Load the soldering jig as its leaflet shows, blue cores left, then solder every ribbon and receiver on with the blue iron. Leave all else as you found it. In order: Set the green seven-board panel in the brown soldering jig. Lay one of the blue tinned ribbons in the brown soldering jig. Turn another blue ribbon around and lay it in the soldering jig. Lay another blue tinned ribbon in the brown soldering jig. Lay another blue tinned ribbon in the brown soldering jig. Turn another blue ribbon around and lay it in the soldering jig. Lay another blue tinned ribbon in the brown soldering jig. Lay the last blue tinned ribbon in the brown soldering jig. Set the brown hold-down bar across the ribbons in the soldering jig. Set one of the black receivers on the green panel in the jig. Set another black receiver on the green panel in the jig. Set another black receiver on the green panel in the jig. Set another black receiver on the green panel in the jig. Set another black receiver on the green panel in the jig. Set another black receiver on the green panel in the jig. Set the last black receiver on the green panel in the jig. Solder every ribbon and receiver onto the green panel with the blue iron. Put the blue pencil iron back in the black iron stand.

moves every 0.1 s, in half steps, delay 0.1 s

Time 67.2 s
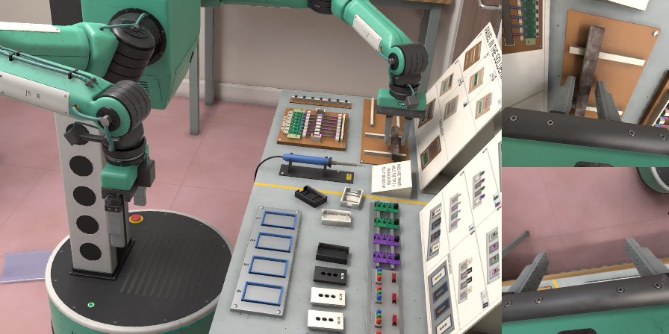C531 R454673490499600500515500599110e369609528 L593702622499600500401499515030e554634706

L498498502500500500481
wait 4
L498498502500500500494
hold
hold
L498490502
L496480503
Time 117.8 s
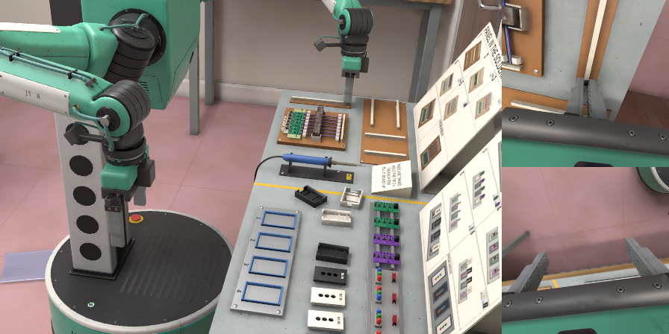C531 R454673490499600500515500599110e369610528 L570703681497599490514511598007e540633773

L498490502
L498480502500498500500
L493472495500492500500
L482470483500484500500
L461474459502462500500
L441482436504438499500e525476452
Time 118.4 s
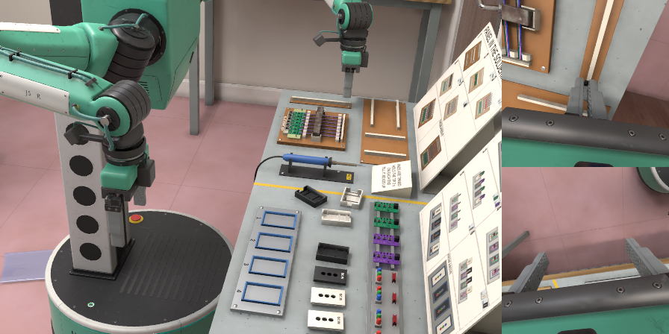C531 R454673490499600500515500599110e369610528 L568697678498599490505510599007e541630771

L425490419504422501500e535476428
L418496412504414501500e538478413
L413500409505412503500e538482395
L411500407505410503500e535482389
L411498407503408506500e530488382
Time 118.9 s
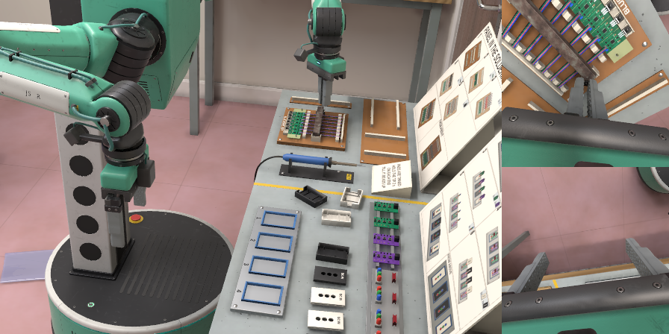C531 R454673490499600500515500599110e369610528 L548696656503600497438504578007e550624746

L414500413501410506500e520490384
L424504425501422506500e513496398
L437508437501436504500e507504411
L459512459501460504500
L478518482498480502500
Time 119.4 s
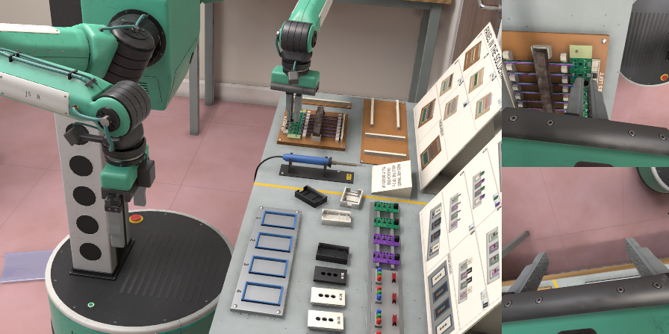C531 R454673490499600500515500599110e369610528 L528697636500600501402500521007e554624722

L491516496498492500500
L498510500
hold
L500500502500500500500
hold
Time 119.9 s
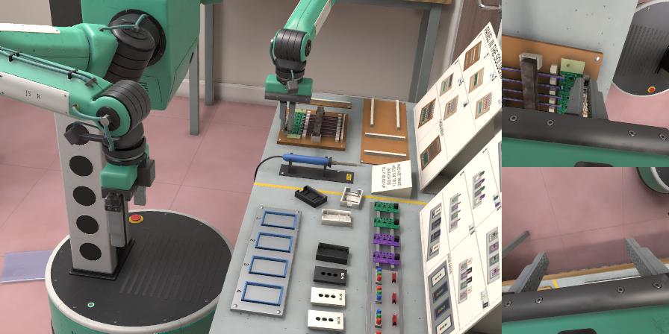C531 R454673490499600500515500599110e369610528 L527700634500600501401499516007e554625721

hold
L498502502
L498508502
L498508502
L498506502
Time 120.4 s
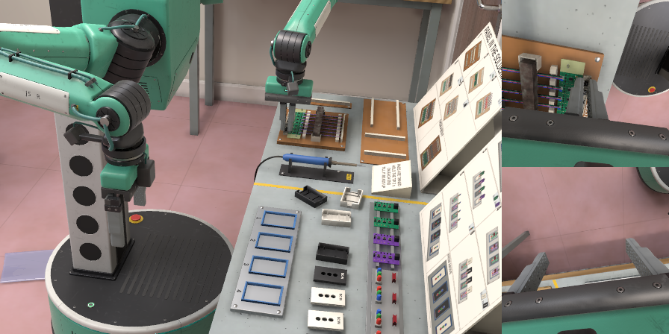C531 R454673490499600500515500599110e369610528 L527702635499600501401499516007e554626721

hold
hold
hold
L498498502500500500506
hold
hold
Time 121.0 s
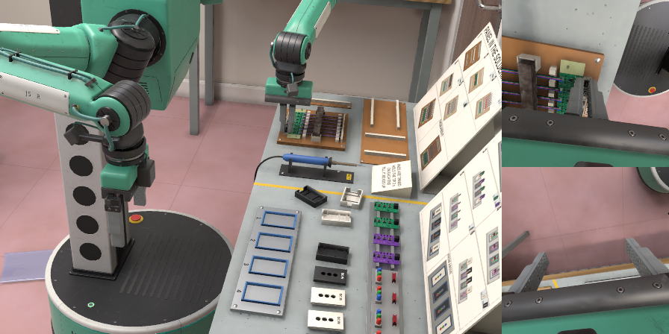C531 R454673490499600500515500599110e369610528 L527702635499600501401499516013e554626721

hold
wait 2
R504500509 L498490502
R514502522500500498460 L500482502
R537506546499500496460 L506482509500504500500
R561510570499500494460 L516486519500512500519
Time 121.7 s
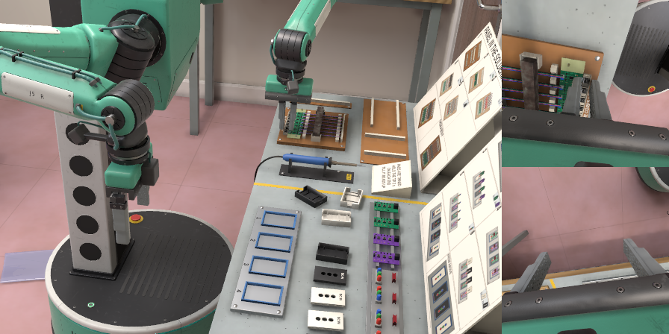C531 R456674493500600500516500599093e369610528 L527700635499600501401499516013e554625721

R576512587499500494460 L537482544500528500500
R584514596499500494470 L560472566500544500500
R585516602498500492500 L576462585500554500500
R585516602500500492500e568530442 L584460594500560500500
R585516600500500492500e587540436 L586458597500564500500
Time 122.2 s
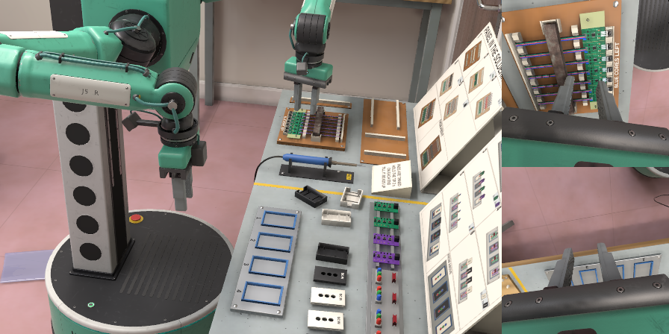C531 R477678516506600499516501599034e379612519 L541693649499600501412499548032e552623737

R587514599498500492500e601546433 L588458597500566500500
R587508599498500492500e616560435 L588458597500566500500
R587500601500500492500e633576439 L586458597500564500500
R587498599500500492500e649588448 L584458596502564500500
R585498600498500492500e664598464 L586458595502564498500
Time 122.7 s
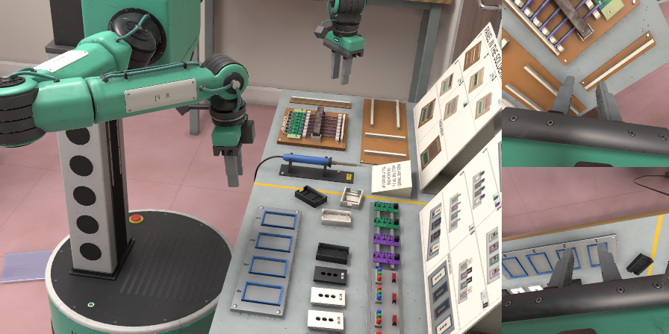C531 R502681545513599498516500599034e415631500 L567682677499600500458499591032e542622766

R587496599498500492500 L586458595502564498500
R587496599500500492500 L584460594502562500500
R587498599500500492500 L571464582500556500500
R585498600498500492500 L556470567500546500500
R585496600498500492500e663544554 L535482544502528500500
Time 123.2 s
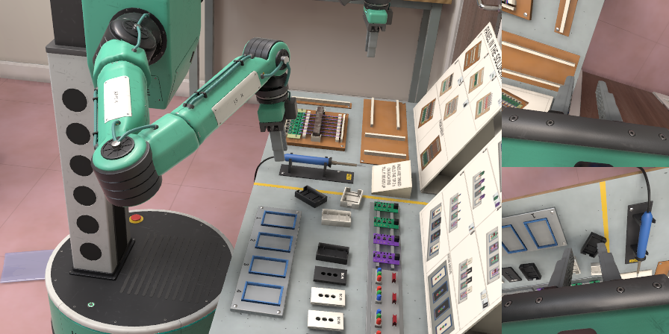C531 R523681568518598498516499599034e452650499 L586673697499600500505500600032e537622775

R584500598500498492500e639516554 L518490521502514500500
R574522585500498492500e608516554 L505494507
R558542568498500492500e576526546 L498496502500502498500
R535546542
R518538521
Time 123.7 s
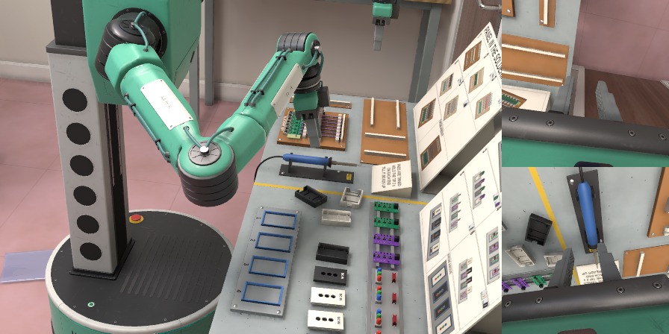C531 R543687590524597496516500599034e487660514 L590671701499600500515500599032e536622777

R505526507 L498498498
R500516502
R498506498
R498502498
hold
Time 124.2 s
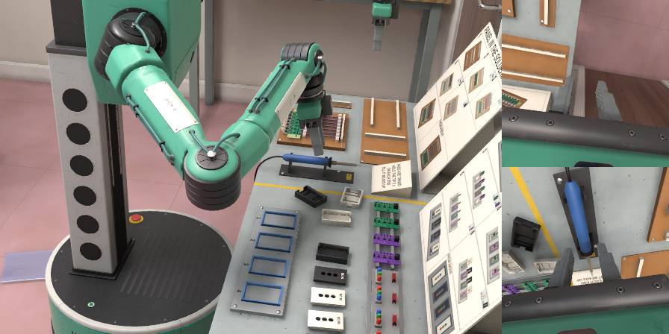C531 R544692591525597496516500599034e487662515 L590671701499600500515500599032e536622777

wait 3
R496498501
R496496499 L498498498
hold
R498498500
hold
hold
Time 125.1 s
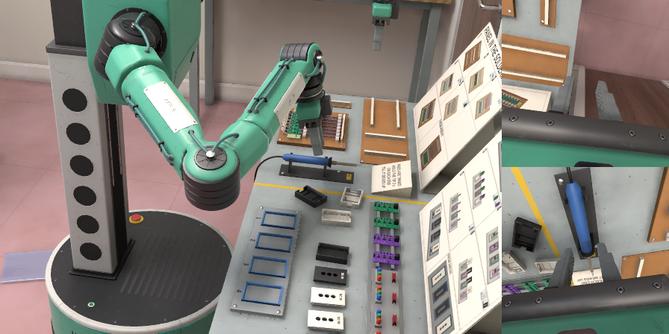C531 R544692591525597496516500599034e487662514 L590671701499600500515500599032e536622777

R498514500
R498530500502500500500
R498538500
R498536500
R498528502
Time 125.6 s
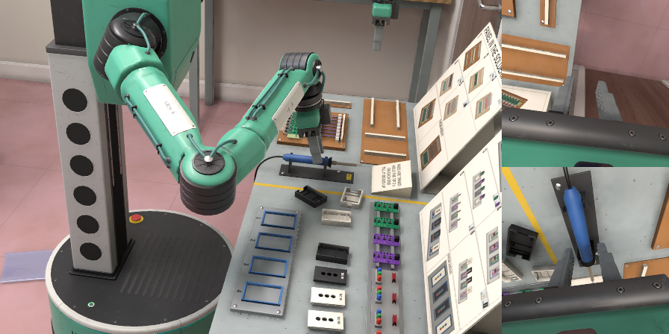C531 R544698591525597497516499599034e485664514 L590671701499600500515500599032e536622777

R498520500
R498512500
R498506500
R500502500
hold
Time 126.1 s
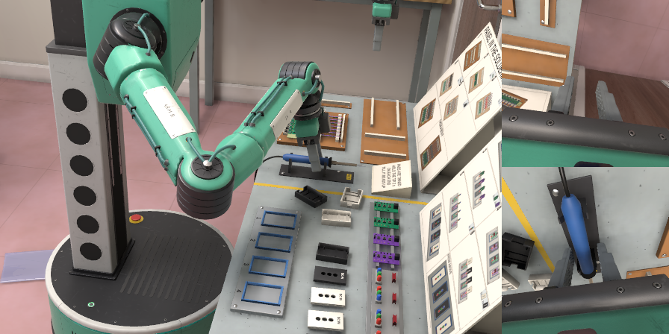C531 R544702591525597497516499599034e484666514 L590671701499600500515500599032e536622777

R498498500500500500474
hold
R498498500
hold
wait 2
R498486500
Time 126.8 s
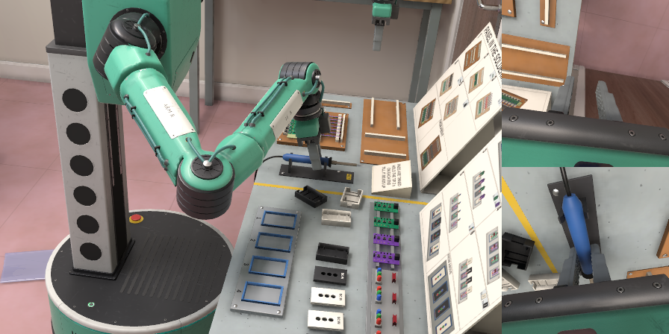C531 R544702591525597497516499599017e484666514 L590671701499600500515500599032e536622777

R496474503500498500500
R491462508501496504500
R485454515500490510500
R468450537500476522500e544464516
R452452556501464536500e559436521
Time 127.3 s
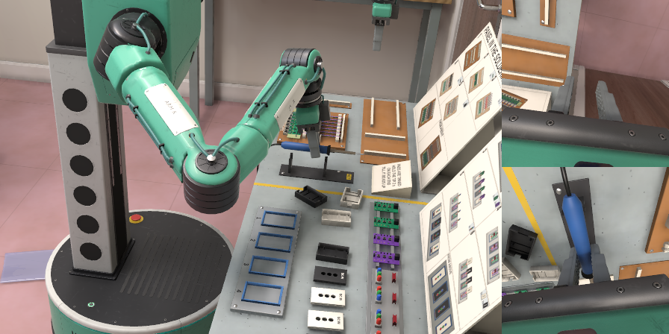C531 R540693595517599500507499600017e489662516 L590671701499600500515500599032e536622777

R446450566497456549500e576412534
R446448566494450554500e583406551
R451448561488448555500e586402567
R456450556484448554500e585398581 Le502500498
R463452550477450551500e580394594
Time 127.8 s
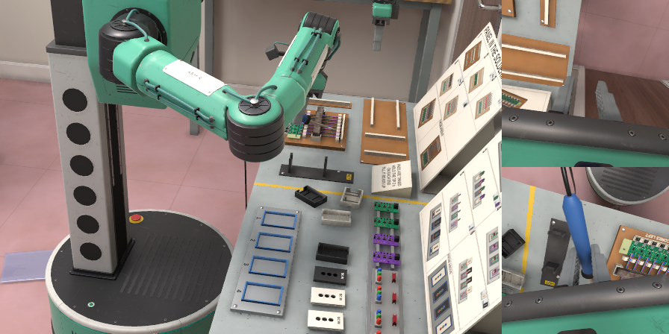C531 R529681609477597493468500595017e505642526 L590671701499600500515500599032e536622777

R466458547475450548500e571398604
R473478540475456540500e560420607
R480502532478466531500e545440593
R487516519485478519500e530468570
R494518509494488509500e516486538
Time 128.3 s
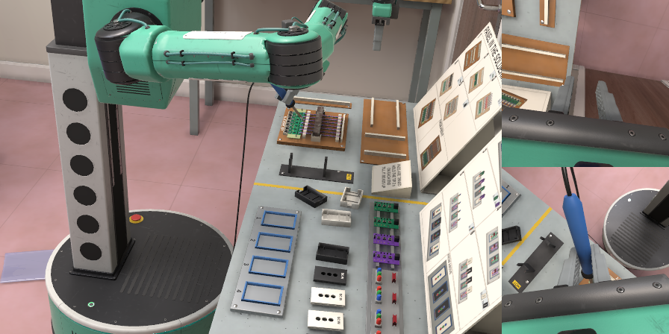C531 R522677620453578459434500575017e524618554 L590671701499600500515500599032e536622777

R494516501e505490517
R496512499e502490512
Re499490504
hold
R498498498500500500500
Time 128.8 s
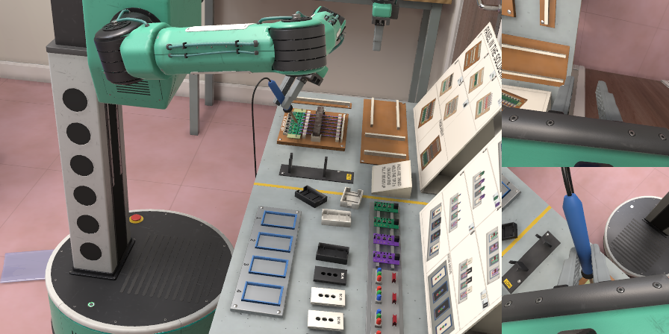C531 R522680621452577457432499574017e524615557 L590671701499600500515500599032e536622777

hold
hold
hold
hold
hold
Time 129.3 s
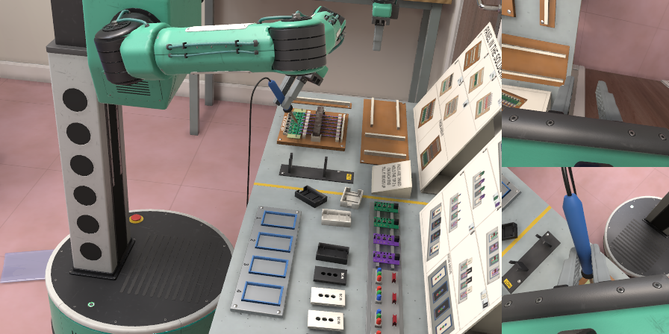C531 R522680621452577457432499574017e524615557 L590671701499600500515500599032e536622777

hold
hold
hold
hold
hold
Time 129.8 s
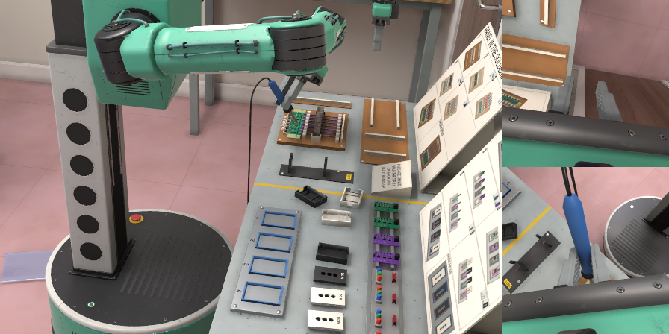C531 R522680621452577457432499574017e524615557 L590671701499600500515500599032e536622777

hold
hold
hold
hold
R494504501498500500500e503498506
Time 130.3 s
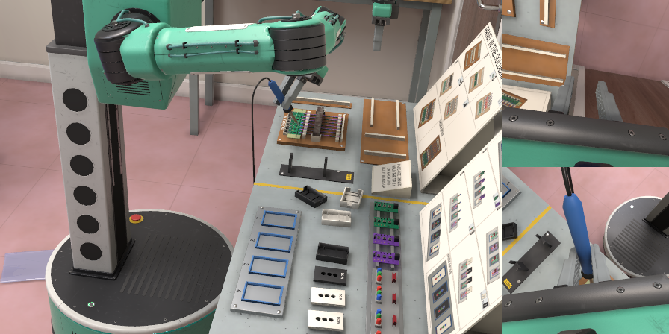C531 R522680621452577457432499574017e524615557 L590671701499600500515500599032e536622777

R492510502498500502500e502490508
R496514499e502490512
R502512498e500488508
R502508498e500486508
R502504498e499486506
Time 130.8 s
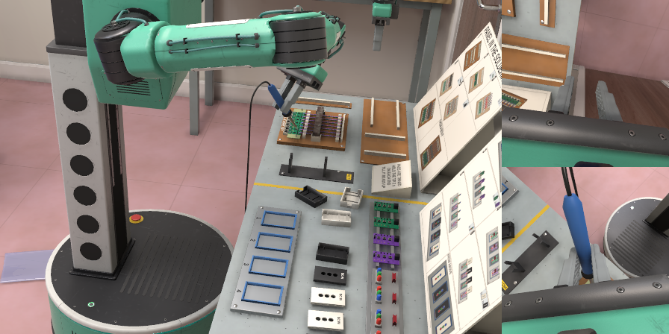C531 R521683621451576457432499574017e524612559 L590671701499600500515500599032e536622777

Re501494504
hold
hold
hold
R498500500e499490506
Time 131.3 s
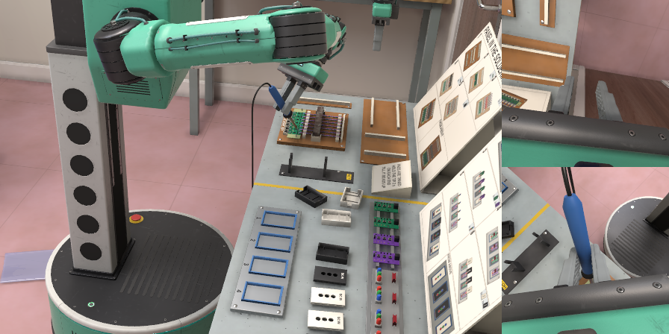C531 R522683621452576457432499574017e524611559 L590671701499600500515500599032e536622777

Re498482509
hold
hold
hold
hold
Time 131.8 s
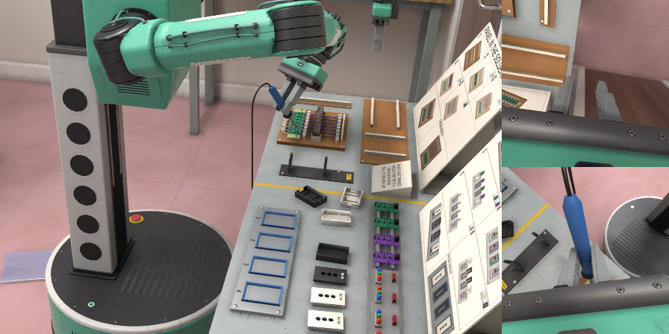C531 R522683621452576457432499574017e524608561 L590671701499600500515500599032e536622777

hold
R498500498
hold
hold
hold
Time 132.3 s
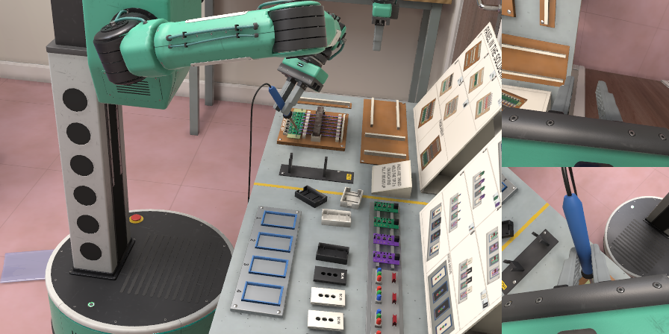C531 R522684621452576457432499574017e524608560 L590671701499600500515500599032e536622777

R500500498
hold
hold
hold
hold
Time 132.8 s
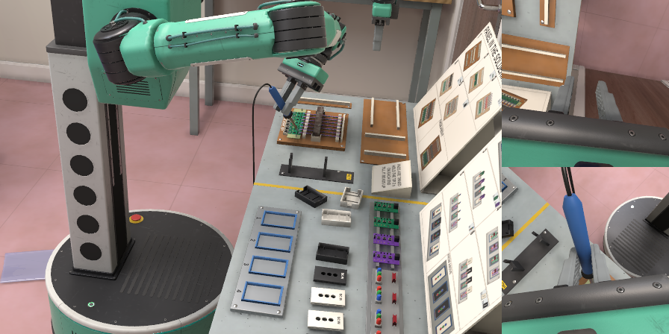C531 R522684621452576457432499573017e524608560 L590671701499600500515500599032e536622777

hold
hold
hold
hold
hold
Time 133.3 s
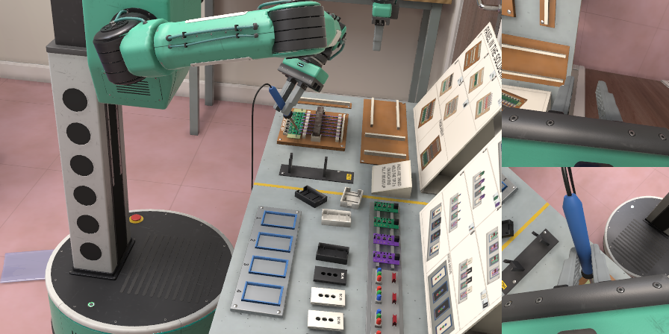C531 R522684621452576457432499573017e524608560 L590671701499600500515500599032e536622777

hold
hold
hold
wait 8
R498496500e499490506
R499492504e498480513
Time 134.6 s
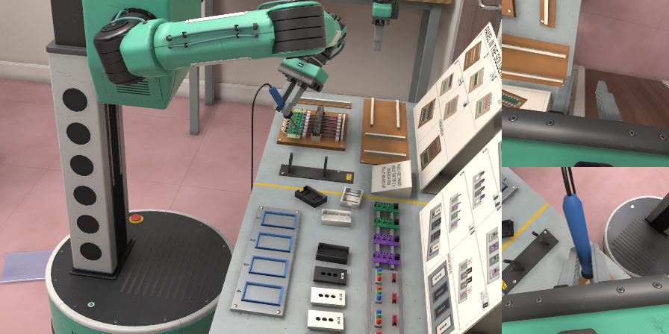C531 R522684621452576457432499574017e524608561 L590671701499600500515500599032e536622777

R500490512e500476522
R502492520e505484527
R503498518e507494523
R502504510
R498506502
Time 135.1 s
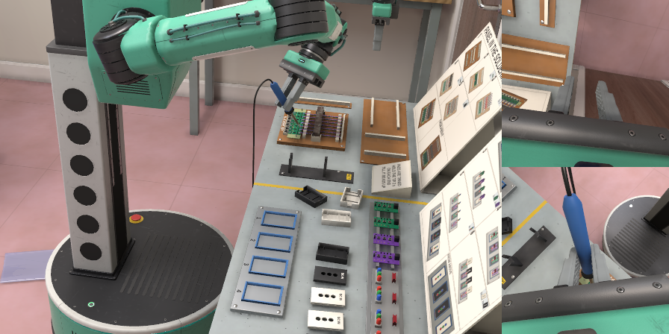C531 R523683625452576456432499574017e524604566 L590671701499600500515500599032e536622777

R498504500
R498502498
hold
R498500498
hold
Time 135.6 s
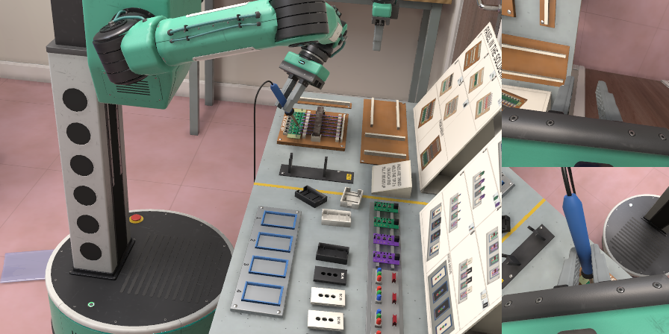C531 R523684625452576457432499574017e525604566 L590671701499600500515500599032e536622777

hold
hold
hold
hold
hold
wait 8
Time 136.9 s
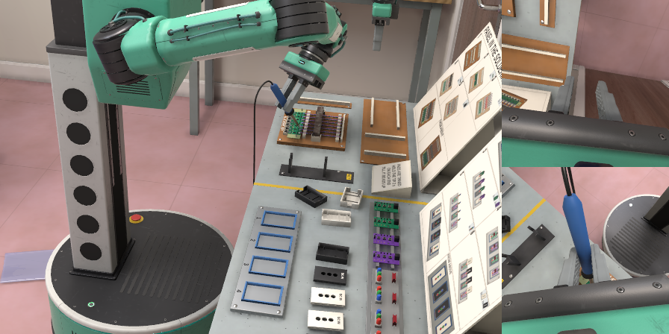C531 R523684625452576457432499574017e525604566 L590671701499600500515500599032e536622777

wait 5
R498496500
R499492504
R499490515
R498492523
R500498518
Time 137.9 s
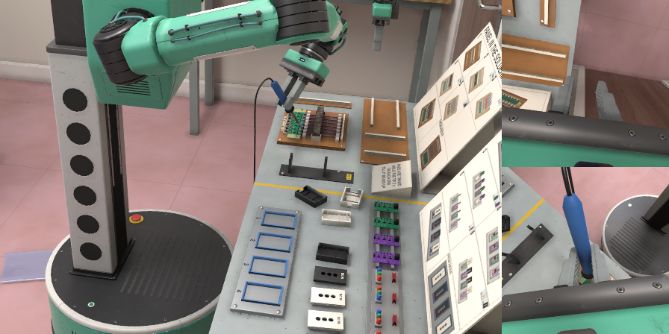C531 R523682628452576457432499574017e525604569 L590671701499600500515500599032e536622777

R500504510
R499506504
R498504500
R498502498
hold
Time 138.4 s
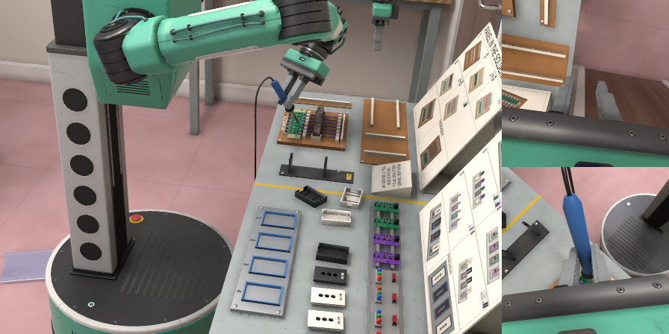C531 R523684629452576457432499574017e526605570 L590671701499600500515500599032e536622777

hold
hold
hold
hold
R497500496
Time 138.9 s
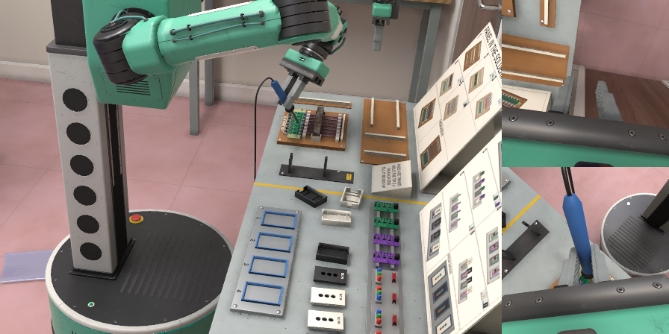C531 R523684629452576457432499574017e526605570 L590671701499600500515500599032e536622777

hold
hold
hold
hold
hold
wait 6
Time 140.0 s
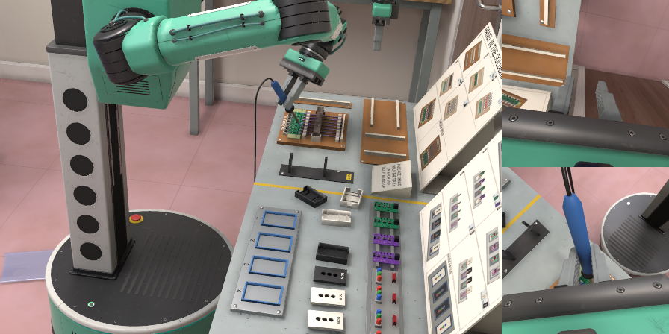C531 R523684629452576457432499573017e526605570 L590671701499600500515500599032e536622777

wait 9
R498498498
R498496500
R499492504
R501490514
R502494520
R501500518
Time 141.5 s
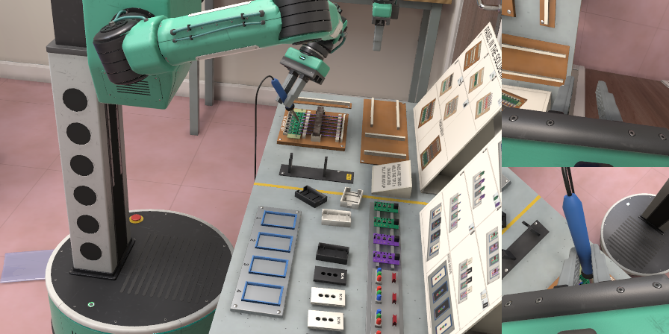C531 R524683630452576457432499574017e526605571 L590671701499600500515500599032e536622777

R500502510
R499504504
R498504500
R498504498
hold
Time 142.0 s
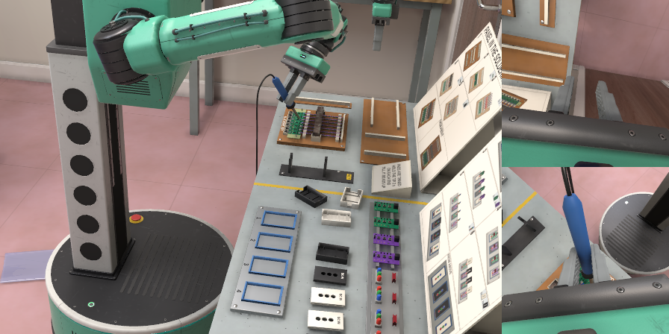C531 R524684633452576457432499574017e527606574 L590671701499600500515500599032e536622777

hold
hold
hold
hold
hold
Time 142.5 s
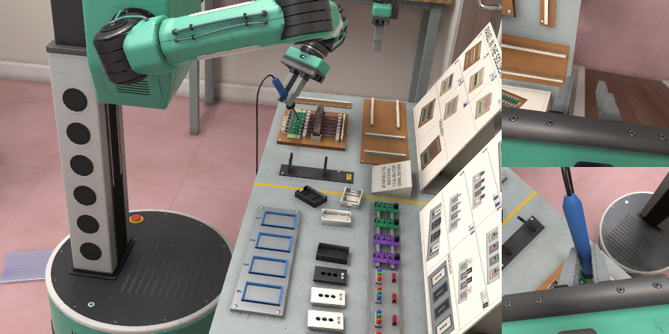C531 R524684633452576457432499574017e527606574 L590671701499600500515500599032e536622777

hold
hold
hold
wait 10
R498496500e499494504
R499492504
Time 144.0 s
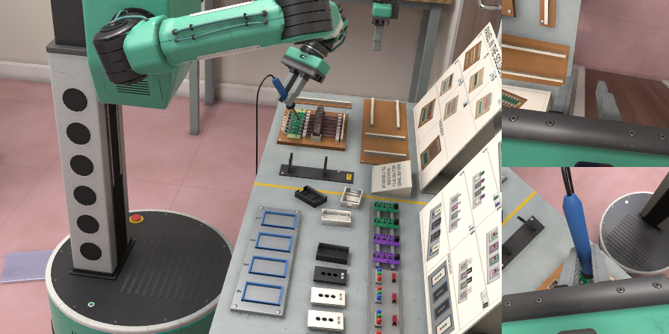C531 R524684633452576457432499574017e527606574 L590671701499600500515500599032e536622777

R501490514
R500492522
R500498520
R500504512
R499506504
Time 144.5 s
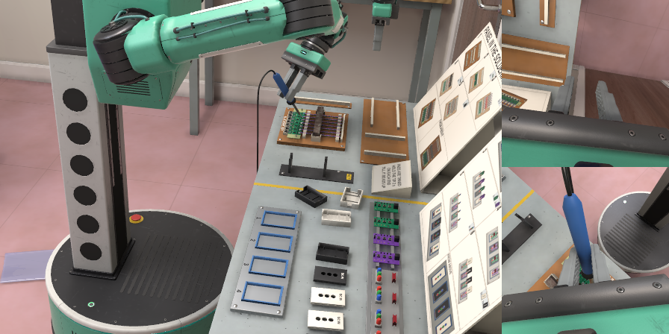C531 R525683638452576457432499573017e528605578 L590671701499600500515500599032e536622777

R498506498
hold
hold
hold
hold
